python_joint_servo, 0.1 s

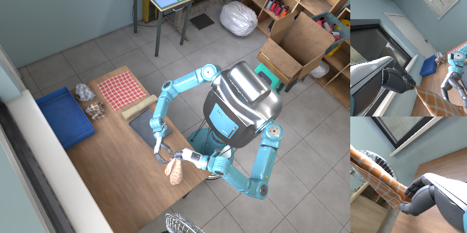R joints 45 31 -43 94 86 -39 47, 540 -13 163, -22 94 -25, 96 18 -19, 28, tips 15 25 124, 21 68 125, 4 68 125. L joints 81 34 -44 103 79 -60 1, 563 45 373, 27 -42 -87, -46 74 -50, 0, tips 9 -40 124, 21 -42 122, 9 -52 128. Torso joints 256. Base. Camera 948 261 1505, -39 -31 -87, -78 61 13
right.servo_j([0.782, 0.537, -0.745, 1.643, 1.508, -0.678, 0.824])
right.gripper.move(0.028)
right.move_thumb(0.015, 0.025, 0.124)
right.move_index(0.021, 0.068, 0.125)
right.move_middle(0.004, 0.068, 0.125)
left.servo_j([1.413, 0.592, -0.777, 1.792, 1.376, -1.041, 0.011])
left.gripper.move(0.000)
left.move_thumb(0.009, -0.040, 0.124)
left.move_index(0.021, -0.042, 0.122)
left.move_middle(0.009, -0.052, 0.128)
torso.move(0.256)
base.move(0.000, 0.000, 0.000)

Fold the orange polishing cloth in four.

right.servo_j([0.784, 0.532, -0.748, 1.638, 1.506, -0.680, 0.832])
right.gripper.move(0.019)
right.move_thumb(0.015, 0.030, 0.124)
right.move_index(0.021, 0.063, 0.125)
right.move_middle(0.004, 0.064, 0.125)
left.servo_j([1.413, 0.592, -0.776, 1.791, 1.377, -1.041, 0.010])
left.move_thumb(0.019, -0.067, 0.112)
left.move_index(0.018, -0.030, 0.117)
left.move_middle(0.005, -0.037, 0.120)
